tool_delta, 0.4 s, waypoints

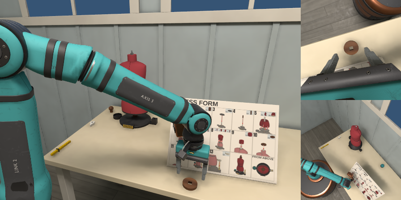R 141 523 574, 0 100 0, -93 0 37, 80. Base. Camera 582, -1 37 93, 100 2 0

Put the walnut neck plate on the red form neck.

R499500545500500497500 B500500500
